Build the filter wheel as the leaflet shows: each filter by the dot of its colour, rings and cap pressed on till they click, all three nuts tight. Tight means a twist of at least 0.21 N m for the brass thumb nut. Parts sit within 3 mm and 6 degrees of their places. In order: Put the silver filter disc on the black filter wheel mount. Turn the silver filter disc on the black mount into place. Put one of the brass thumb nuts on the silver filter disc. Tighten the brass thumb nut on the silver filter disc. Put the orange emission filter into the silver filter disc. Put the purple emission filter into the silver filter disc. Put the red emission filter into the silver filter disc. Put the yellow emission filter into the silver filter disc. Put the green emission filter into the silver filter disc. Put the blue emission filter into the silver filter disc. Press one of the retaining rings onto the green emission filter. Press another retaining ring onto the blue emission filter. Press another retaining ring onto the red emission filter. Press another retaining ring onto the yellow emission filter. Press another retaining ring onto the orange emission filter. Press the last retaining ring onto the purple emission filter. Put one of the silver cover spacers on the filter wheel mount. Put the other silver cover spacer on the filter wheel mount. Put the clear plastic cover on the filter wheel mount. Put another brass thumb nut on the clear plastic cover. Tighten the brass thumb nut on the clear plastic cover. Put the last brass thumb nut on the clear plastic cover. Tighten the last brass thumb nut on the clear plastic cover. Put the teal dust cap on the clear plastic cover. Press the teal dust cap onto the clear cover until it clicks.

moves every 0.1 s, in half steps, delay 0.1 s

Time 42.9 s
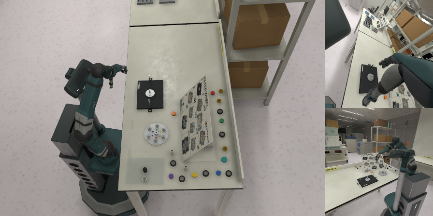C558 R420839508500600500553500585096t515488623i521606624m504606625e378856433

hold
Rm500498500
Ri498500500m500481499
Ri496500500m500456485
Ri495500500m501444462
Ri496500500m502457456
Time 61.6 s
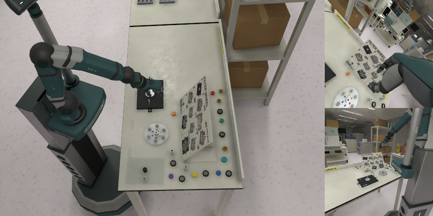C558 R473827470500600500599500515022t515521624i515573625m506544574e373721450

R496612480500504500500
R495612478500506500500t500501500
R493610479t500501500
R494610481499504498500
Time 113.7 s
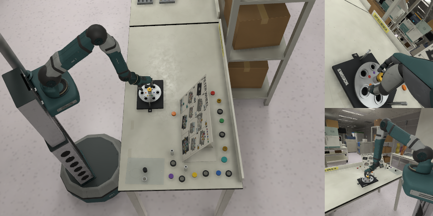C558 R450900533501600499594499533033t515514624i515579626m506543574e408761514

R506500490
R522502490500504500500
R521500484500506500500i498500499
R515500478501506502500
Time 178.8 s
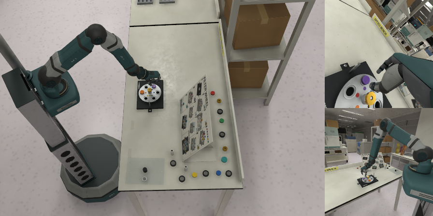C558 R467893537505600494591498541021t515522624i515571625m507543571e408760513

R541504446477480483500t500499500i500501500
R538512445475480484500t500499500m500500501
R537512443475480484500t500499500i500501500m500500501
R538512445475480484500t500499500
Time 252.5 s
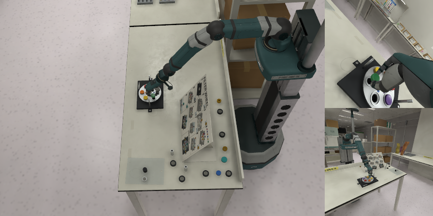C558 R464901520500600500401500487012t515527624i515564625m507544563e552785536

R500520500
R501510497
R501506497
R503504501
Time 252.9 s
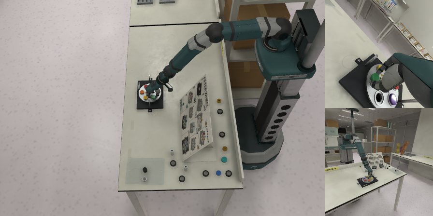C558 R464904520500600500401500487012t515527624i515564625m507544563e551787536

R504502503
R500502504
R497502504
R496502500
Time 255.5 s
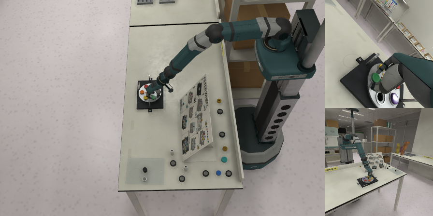C558 R465901518499600500401499484020t515522624i515569625m507544563e553780534

R550430432508476502500i500504500m500498507
R546440416508474502500m499499507
R538448407508474502500t500499500m499500505
R530454400507472501500i500501500m499501504
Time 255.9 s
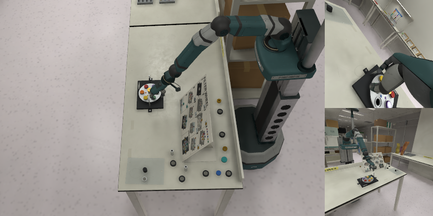C558 R473886504496600505405498468023t515520624i515573625m506543571e558766526

R522460395505474502500
R514462392505474502500
R511468390505474502500
R508470389505476502500
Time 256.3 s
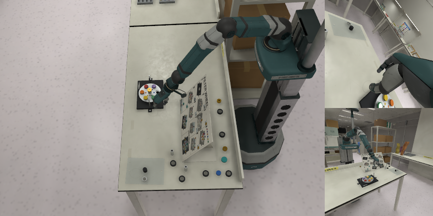C558 R477879485494599509412499452024t515519624i515574625m506543574e561764519

R507472387505476502500
R507474387505476502500
R510474388505478502500
R515476389505478502500
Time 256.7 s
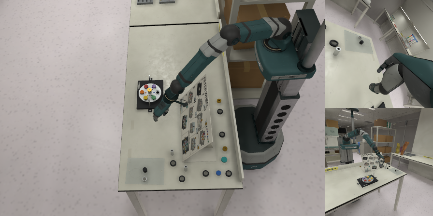C558 R478872459491599512424501435025t515519624i515574625m506543574e565768507

R523478392504478503500
R536482394504476503500
R546484396504476503500
R556488401504476503500
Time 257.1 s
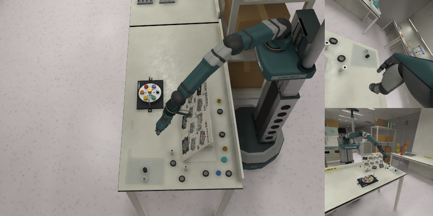C558 R481868440488598514434502425025t515519624i515574625m506543574e568773501

R566490407504476503500
R575494416504476503500
R583496423504476503500
R590498431504476503500
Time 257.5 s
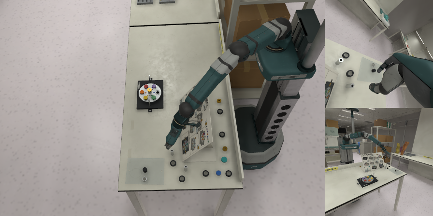C558 R494866420483598514448504415025t515519624i515574625m506543574e574775492

R594502435504476503500
R598504442504476503500
R600506446504478503500
R602510449504478503500
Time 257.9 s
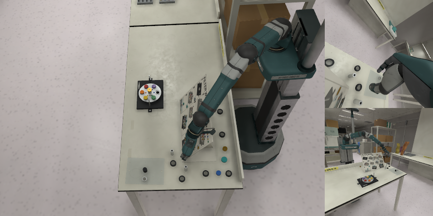C558 R515867405478597514466506406025t515519624i515574625m506543574e584770484

R603514451502478504500
R603520455502478504500
R603530460502478504500
R597544470500480504500
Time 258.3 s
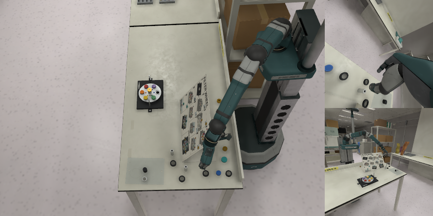C558 R533870396474596512480507402025t515519624i515574625m506543574e591768480

R589560484497482504500
R568580504496488505500
R548594522493494504500
R531600531491498505500
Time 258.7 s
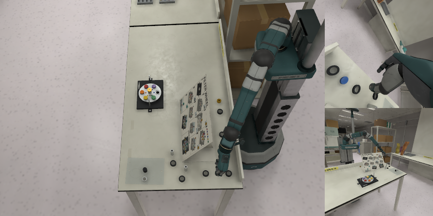C558 R552884392469595507492504400025t515519624i515574625m506543574e597773475

R523596531493500504500
R513562520495500503500
R507522508
hold
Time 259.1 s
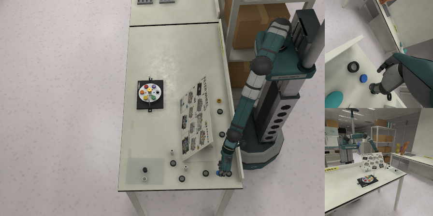C558 R556900397467594502493500400025t515519624i515574625m506543574e597780473

hold
hold
hold
hold
R500526500
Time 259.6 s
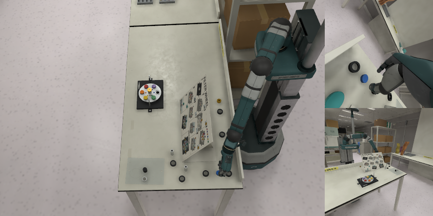C558 R556900397467594502493500400025t515519624i515574625m506543574e597780473

R498552501
R498554501
R500536500500500500500
R503524501
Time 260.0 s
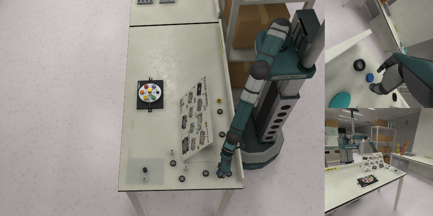C558 R556909397467594502493500400025t515519624i515574625m506543574e596788472

R503518501
R500510500
hold
hold
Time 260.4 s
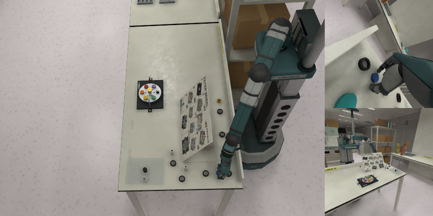C558 R556912397467594502493500400025t515519624i515574625m506543574e596791472

Rt501505500i500496500
hold
R500500500
Rt500504500i500496500
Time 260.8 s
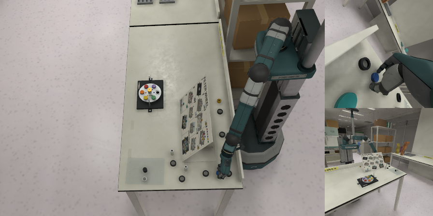C558 R556912397467594502493500400020t515522624i515572625m506543574e596790472

Ri500496500
Rt500503500
Rt500503500i500496500
Rt501504500i500496500
Ri500496500
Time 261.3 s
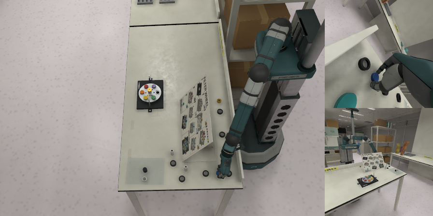C558 R556912397467594502493500400014t515527624i515567625m506543574e596790472

Rt500501500i500498500
Rt500502499i500496499
Rt501507498i501493498m500500498
Rt501510497i501490497m501500497
hold
Rt501509498i501491498m500500497
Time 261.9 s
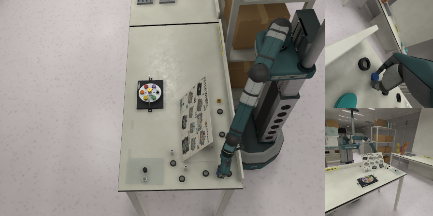C558 R556912397467594502493500400012t515528624i515566625m506543572e596790472

Rm500500497
Rm500500497
R498494501m500500497
R495456498
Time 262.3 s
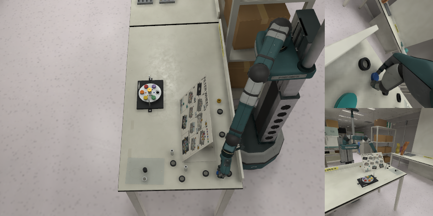C558 R556912397467594502493500400012t515528624i515565625m507544568e596790472

R488414495500502500500m500500497
R477392492
R469392489502504499500m500500497
R465394485504504498500
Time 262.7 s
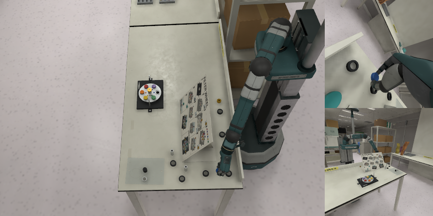C558 R554898396467594502492500400012t515528624i515566625m507544565e596779474

R463396486502504499500
R461396487502504499500m500501499
R461396491502504499500
R456398499502506499500
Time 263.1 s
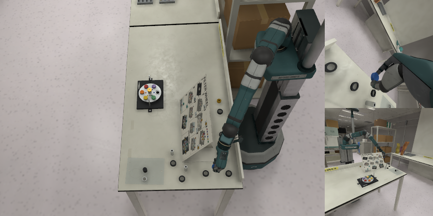C558 R546876394468595505489501401012t515528624i515566625m507544563e596766478

R449404512502508499500
R439424535502512499500
R433446557500514500500
R430472577500516500500
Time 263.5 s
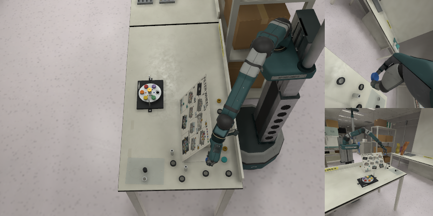C558 R536856396469595507483502401012t515528624i515566625m507545563e594757484

R433492586500516500500
R436510592500516500500
R440518594500518500500
R441520596500518500500
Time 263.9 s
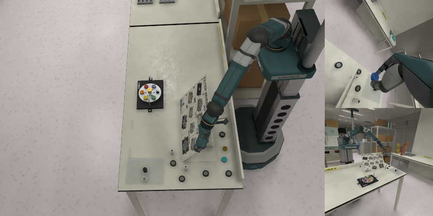C558 R521854416470595511470502405012t515528624i515566625m507545563e588750494

R443522597500518500500
R443526597501516502500
R445526596501516502500
R449528598500518500500
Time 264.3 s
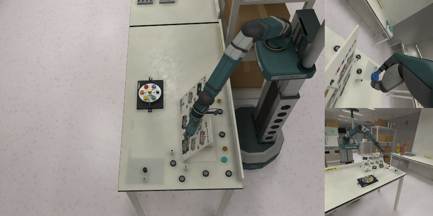C558 R512859434471595514460501408012t515528624i515566625m507545563e583748499

R451530599500518500500
R451530599500518500500
R451530599502518499500
R451534599502518499500
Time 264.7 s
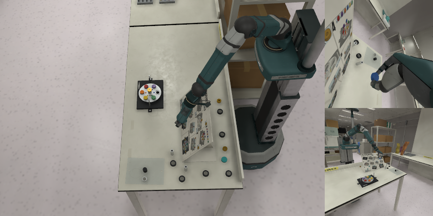C558 R502865454473595518448501415012t515528624i515566625m507545563e577749506

R453534598500518500500
R455534597500520500500
R456534599500520500500
R456538599500518500500t500509498
